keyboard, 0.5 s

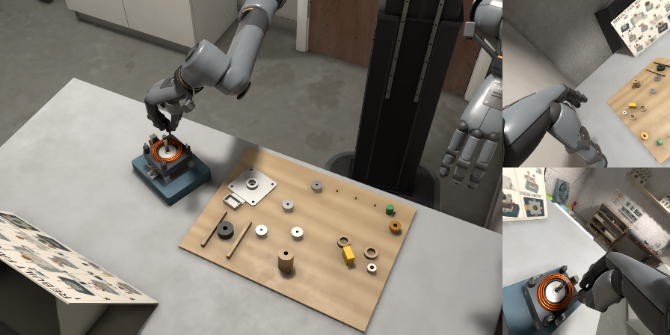R -220 917 892, -1 100 0, -94 -1 35, 4, tips 17 36 123, 24 58 124, 6 56 124, -14 43 56. L 333 721 625, 0 100 0, 56 0 83, 96, tips 17 13 122, 29 -106 123, 6 -107 125, -18 -107 121. Base. Camera 1038, -3 77 64, 100 3 0

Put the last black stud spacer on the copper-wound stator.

R> d1 f1 x4 thumb 0 2 -1
